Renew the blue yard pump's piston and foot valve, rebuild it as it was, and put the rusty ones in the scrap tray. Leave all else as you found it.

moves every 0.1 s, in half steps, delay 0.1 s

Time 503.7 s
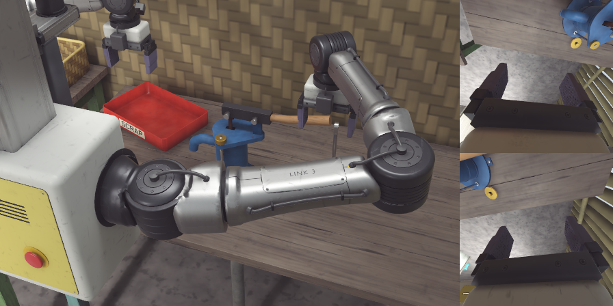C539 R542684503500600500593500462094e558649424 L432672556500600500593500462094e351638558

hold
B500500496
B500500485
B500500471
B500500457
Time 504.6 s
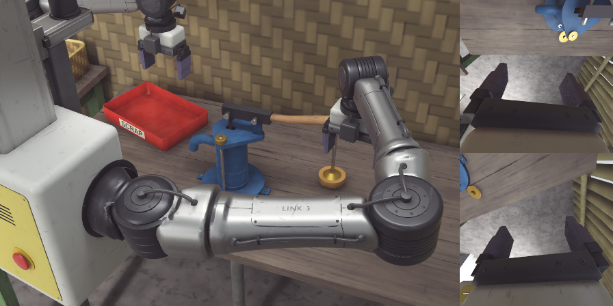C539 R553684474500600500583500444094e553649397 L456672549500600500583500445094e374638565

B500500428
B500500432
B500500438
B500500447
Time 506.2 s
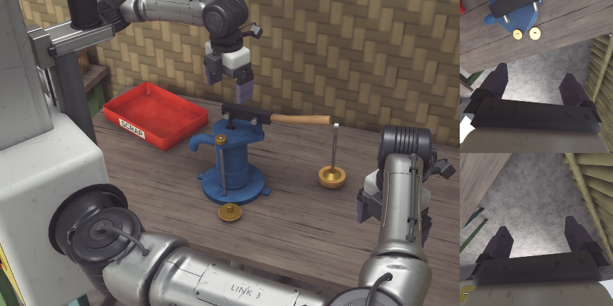C539 R558684424500600500560500420094e531649348 L490675529501600502565501424091e420639569

L485564577511458494460
L484576582511452491468
L486578567512454489500
L491572546511462491500
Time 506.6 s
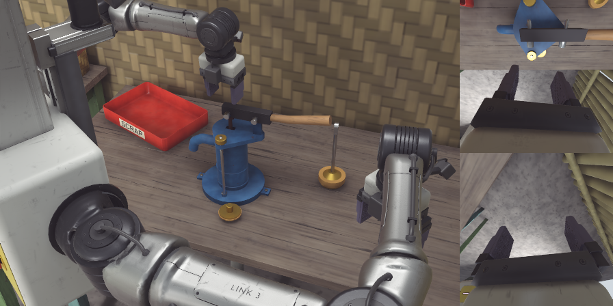C539 R558684424500600500561500420094e531649348 L487689546504599511586502449055e411645574

L497554521505478494500e490516505
L499534507e495512503
L500516503e499510501
Le500502500
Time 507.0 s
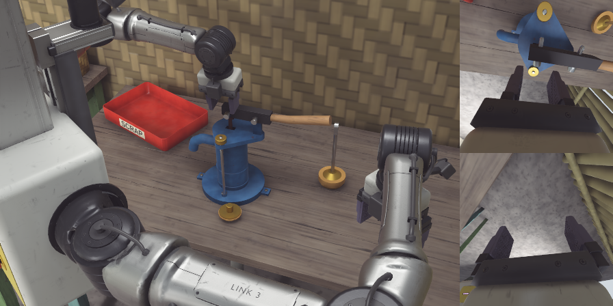C539 R558684424500600500561500420094e531649348 L486700550506599515592500462045e408650576

hold
hold
hold
hold
L500510500500498500487
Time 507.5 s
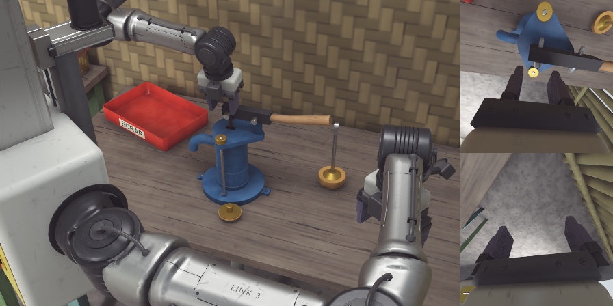C539 R558684424500600500560500420094e531649348 L486700550506599515592500462045e408651576

L500520500
L500532500
L500540500
L500536500
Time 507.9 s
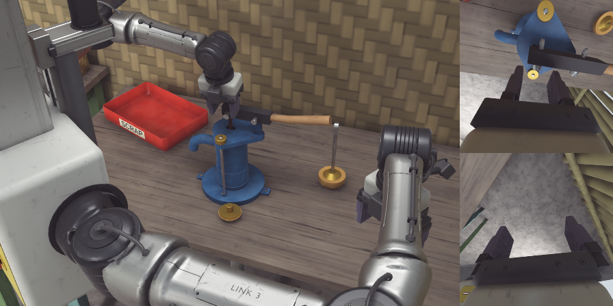C539 R558684424500600500560500420094e531649348 L486704550506599515593500463045e409653576

L500524500
L500512500
hold
hold
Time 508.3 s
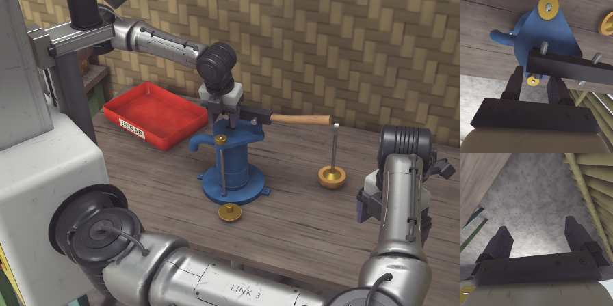C539 R558684424500600500560500420094e531649348 L486710550506599515593500463043e409656576

L500498500501500499474
hold
hold
hold
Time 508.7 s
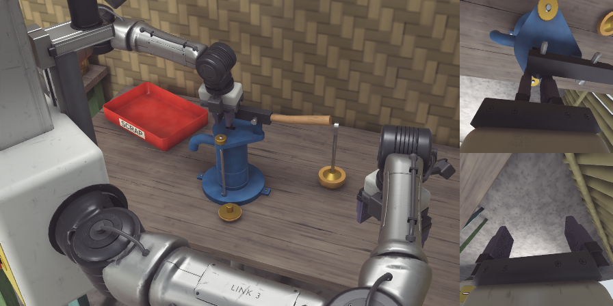C539 R558684424500600500560500420094e531649348 L486710550507599516593500462016e409656576

hold
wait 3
L494502489
L490502475
L485502460
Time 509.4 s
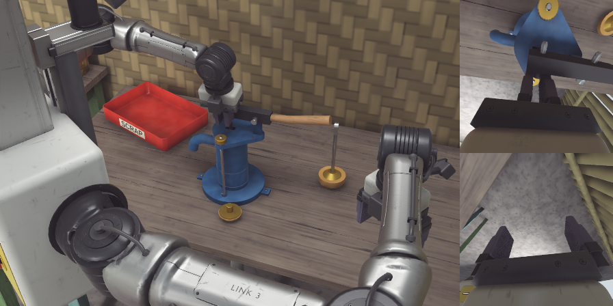C539 R558684424500600500560500420094e531649348 L486710550507599516593500463014e409656576

L477506450499500501500
L466514451496494502500e499502499
L455528457493486502500
L441550464489478501500
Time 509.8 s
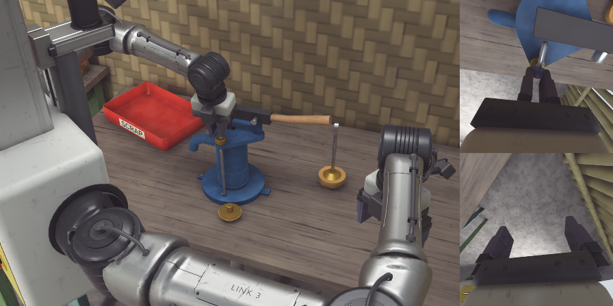C539 R558684424500600500560500420094e531649348 L481711540506599515593500464014e409657576

L432572469485472502500
L430590473486472504500
L439602475489476503500e465556504
L452610479490480502500e476556497
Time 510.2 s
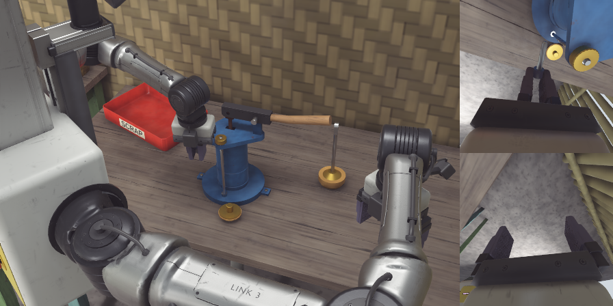C539 R558684424500600500560500420094e531649348 L467726533502600506598499483014e401666578

L465614485493484502500
L477616493496490502500
L486612495497494500500
L493594496e505548486
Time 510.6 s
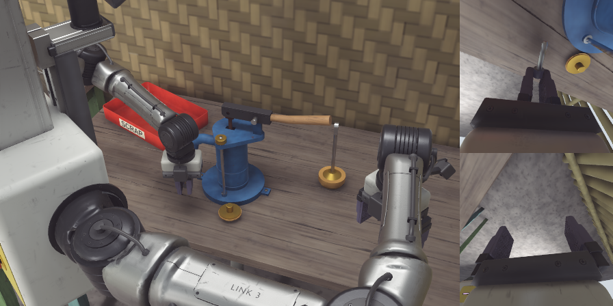C539 R558684424500600500560500420094e531649348 L458751529500600501600500495014e397680576

L499572499500500500500e511532488
L501546501
L500526503
L500510500
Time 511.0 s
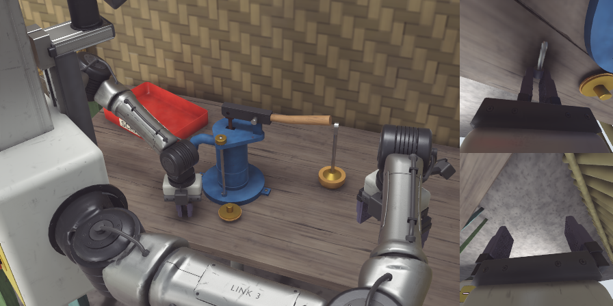C539 R558684424500600500560500420094e531649348 L458768529500600500600500496014e398688574

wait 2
L500500500
L500500500500500500510
L500500500500500500506
hold
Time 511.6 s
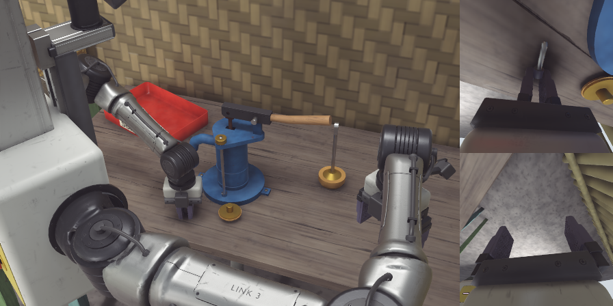C539 R558684424500600500560500420094e531649348 L458769529500600500600500496014e398689573

hold
hold
hold
L500488500
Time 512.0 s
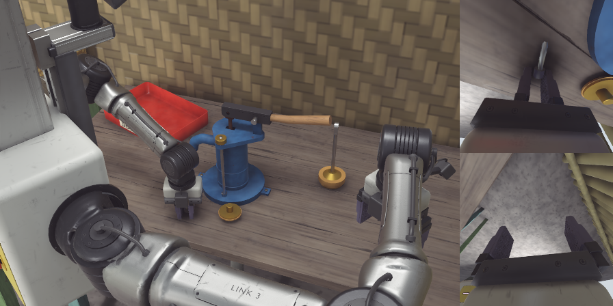C539 R558684424500600500560500420094e531649348 L458769529500600500600500496020e398689573

L500472500
L500448500
L501426501500500500524
L504402504e494448516
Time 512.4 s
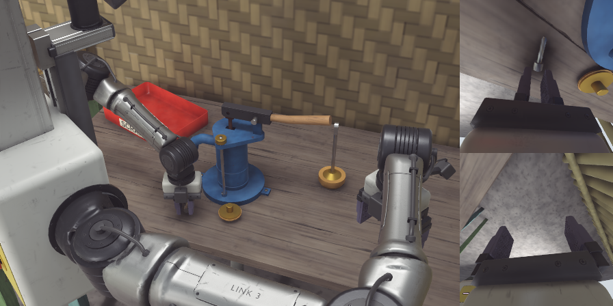C539 R558684424500600500560500420094e531649348 L458763528500600500600500496020e397686574

L507386504e498434517
L512380505501502501500
L519380506503504500500
L529384507503506500500
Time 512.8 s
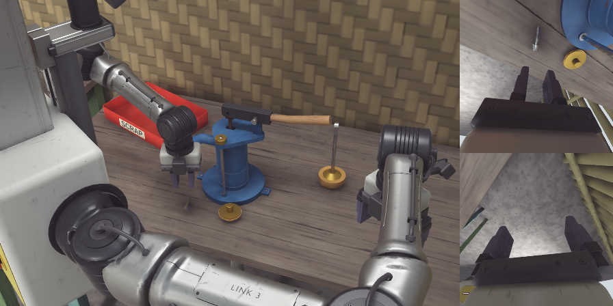C539 R558684424500600500560500420094e531649348 L459739529500600501600500495033e396673578

L540386512503510500500
L555394517504512498500e537434495
L569404521507514498500e547438489
L587422526510518498500
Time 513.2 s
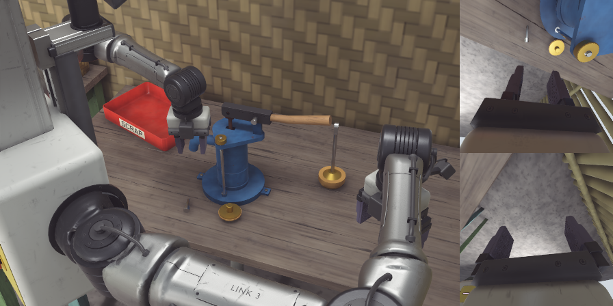C539 R558684424500600500560500420094e531649348 L468714532502600504599499488044e401660578

L601440531510522498500
L608454532510524498500
L605464532511522497500
L588480527510518498500
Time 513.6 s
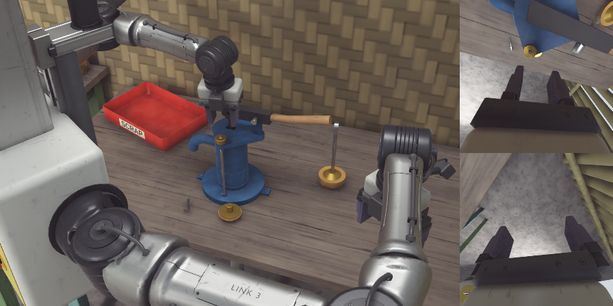C539 R558684424500600500560500420094e531649348 L489700539504599510596499473044e415652573

L565498520508514499500e547492475
L536514513507508498500e522498487
L512522505
L499518501
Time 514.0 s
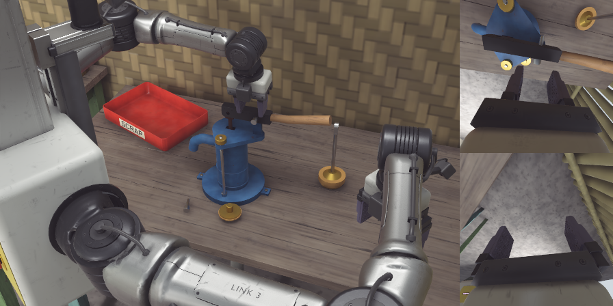C539 R558684424500600500560500420094e531649348 L503698543506599516593500463044e425650568

L499508499
hold
hold
L500510500500502500487
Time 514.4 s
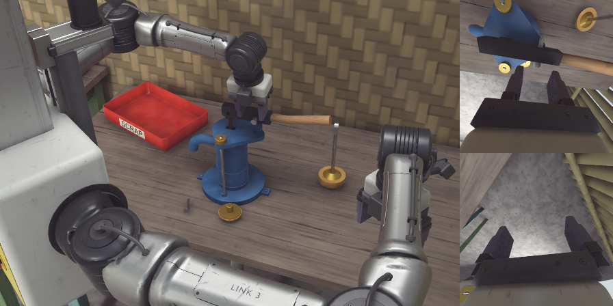C539 R558684424500600500560500420094e531649348 L503700543506599516593500463044e425651568

L500520500
L500532500
L500540500
L500534500
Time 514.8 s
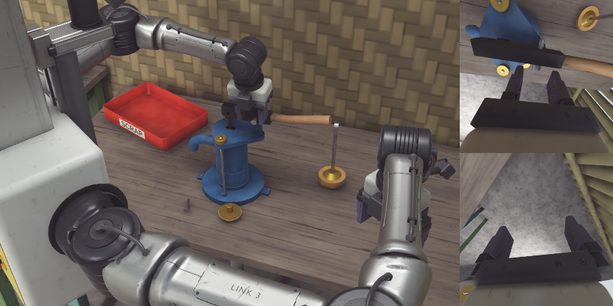C539 R558684424500600500560500420094e531649348 L503704543506599516592500462044e426654568

L500524500
hold
hold
L500500500500500500476
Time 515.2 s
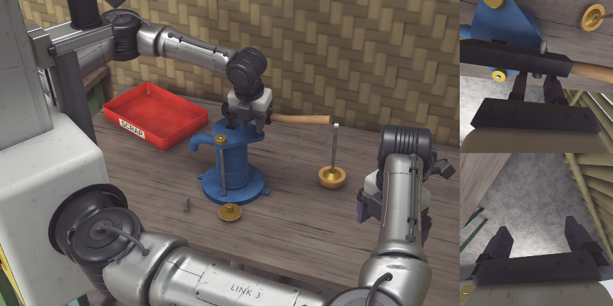C539 R558684424500600500560500420094e531649348 L503710543506599516592500462031e426657568

hold
hold
hold
hold
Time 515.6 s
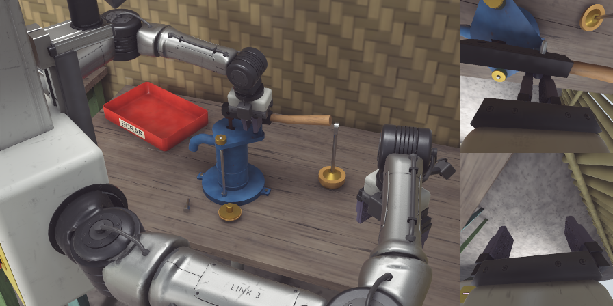C539 R558684424500600500560500420094e531649348 L503710543506599516592500462015e426657568

hold
L495500490
L490502478
L485502463
L480506450
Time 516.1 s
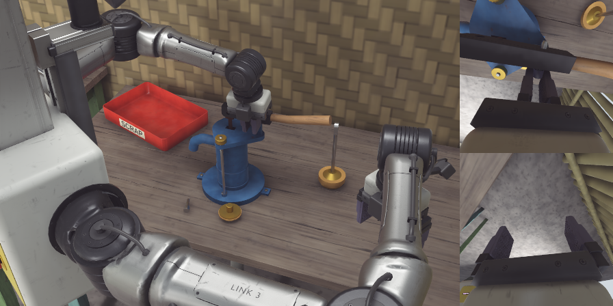C539 R558684424500600500560500420094e531649348 L502710541506599516592500462014e426657568

L480518447497502500500e505506497
L484536451495506503500e512516492
L487562451493514505500e514530491
L490586448492518506500
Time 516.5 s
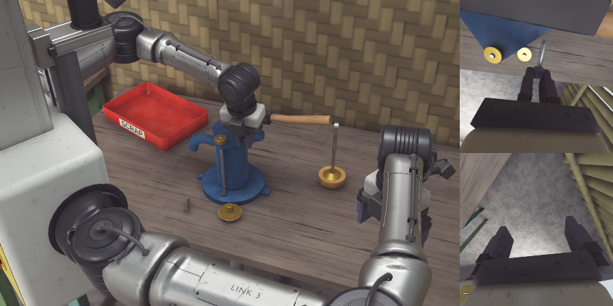C539 R558684424500600500560500420094e531649348 L498714530506599514592500460014e427659567

L491600447492520506500
L492604445492522506500
L490606445492522506500
L491608447492522503500e518564471
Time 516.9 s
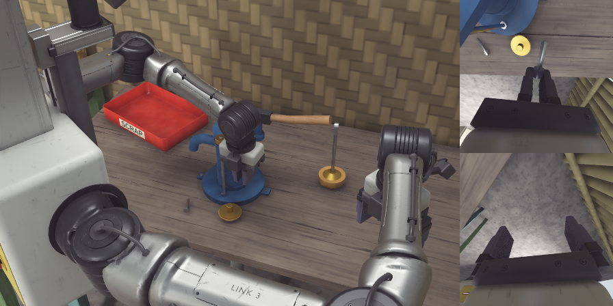C539 R558684424500600500560500420094e531649348 L496735518503600508584502446014e432671563

L493606451492520503500e517560469
L493600456492516503500e514556469
L494584473494510500500
L497566489
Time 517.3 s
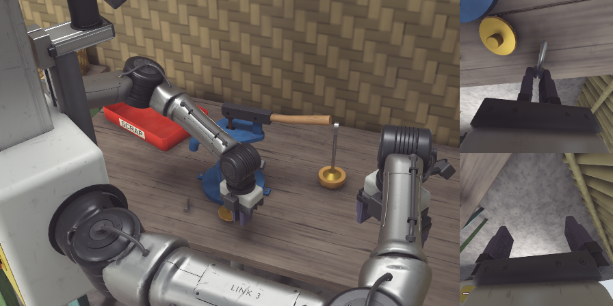C539 R558684424500600500560500420094e531649348 L495758507500600501576501435014e436685556

L499544499500502500500
L500526500
L501510501
L500502500
